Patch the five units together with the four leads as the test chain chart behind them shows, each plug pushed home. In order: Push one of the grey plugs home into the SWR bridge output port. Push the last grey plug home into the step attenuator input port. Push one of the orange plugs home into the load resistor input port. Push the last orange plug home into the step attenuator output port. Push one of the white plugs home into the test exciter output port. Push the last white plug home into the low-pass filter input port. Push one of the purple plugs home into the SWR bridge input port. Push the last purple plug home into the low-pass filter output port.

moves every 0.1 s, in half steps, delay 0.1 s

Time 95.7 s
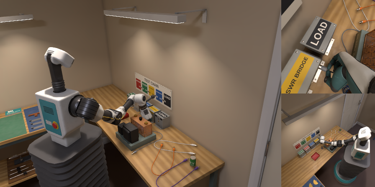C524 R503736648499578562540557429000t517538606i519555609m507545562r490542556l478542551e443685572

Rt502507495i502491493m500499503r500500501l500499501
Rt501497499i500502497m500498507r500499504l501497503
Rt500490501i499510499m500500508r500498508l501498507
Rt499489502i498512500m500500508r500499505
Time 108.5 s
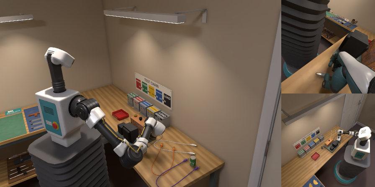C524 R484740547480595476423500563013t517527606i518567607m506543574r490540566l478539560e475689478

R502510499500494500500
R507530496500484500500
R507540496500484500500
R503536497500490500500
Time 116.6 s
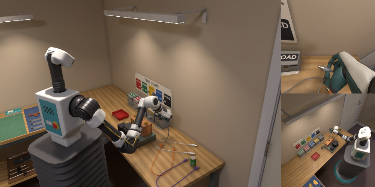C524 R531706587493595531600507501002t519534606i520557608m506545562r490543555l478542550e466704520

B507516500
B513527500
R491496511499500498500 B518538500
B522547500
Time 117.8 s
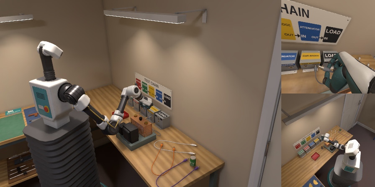C524 R499706638493595531600507501002t519534606i519557608m506545562r490543555l478542550e436704568

B511523500
B505511500
hold
hold
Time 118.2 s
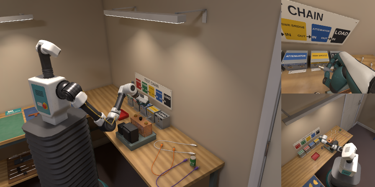C524 R494706647493595531600507501002t519534606i519557608m506545562r490543555l478542550e430704578

hold
hold
hold
hold
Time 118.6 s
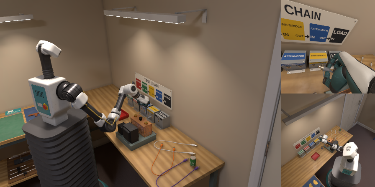C524 R495706645493595531600507501002t519534606i519557608m506545562r490543555l478542550e430704578

hold
hold
hold
hold
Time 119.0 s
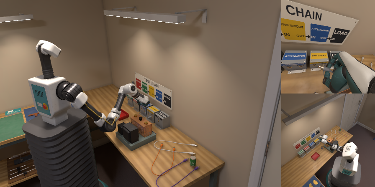C524 R494706646493595531600507501002t519534606i519557608m506545562r490543555l478542550e430704579

R495496504
R482494526507504502500
R471494547514510507500
R462494560520518511500
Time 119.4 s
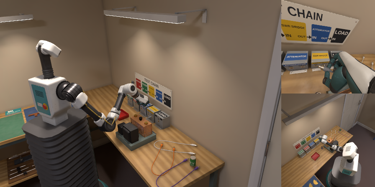C524 R493705649492594534600508500002t519534606i519557608m506545562r490543555l478542550e429704580

R463492562521524515500
R464492558521530515500
R467492553521532515500
R468494548519532516500
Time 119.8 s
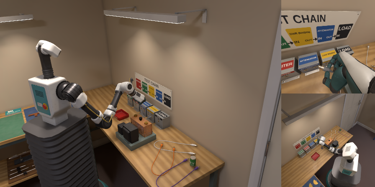C524 R486705661491587548597519484002t519534606i519557608m506545562r490543555l478542550e421705593

R471494547515532517500
R471498547512534515500
R471502545509534516500
R472510543504536515500
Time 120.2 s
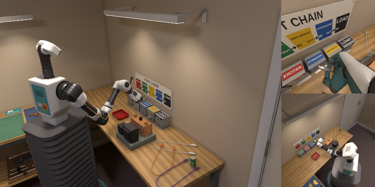C524 R481704671494581559588532466002t519534606i519557608m506545562r490543555l478542550e413704604

R478518539500536515500
R482530534493536512500
R485538529489536511500
R489542522484534509500
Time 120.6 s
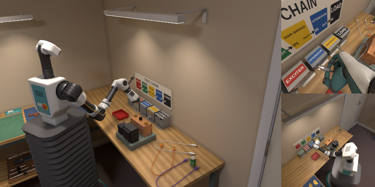C524 R477709678500582558574539445002t519534606i519557608m506545562r490543555l478542550e407700614

R490550515481534505500
R494558510477532500500
R496566509475530499500
R501570510476524496500
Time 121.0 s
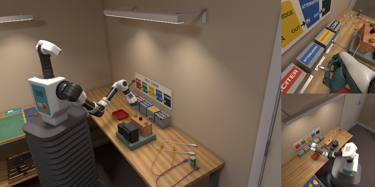C524 R476719681508588547560534427002t519534606i519557608m506545562r490543555l478542550e405695621

R505570511479518493500
R506564509486510493500
R505548505493504496500t501512495i502486491
R502526501t502514493i503484489
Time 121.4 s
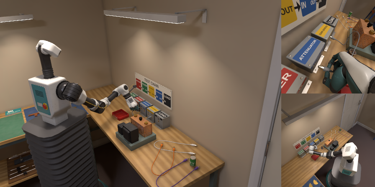C524 R478735683517593532550520416002t519534606i519557608m506545562r490543555l478542550e407691626

Rt501510495i502488492
hold
hold
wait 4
R502496499
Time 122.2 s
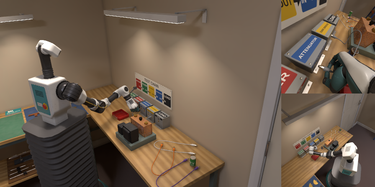C524 R478737683518593531550519415002t519534606i519557608m506545562r490543555l478542550e407690626

R506496500
R507496502
R505496503
R505496503
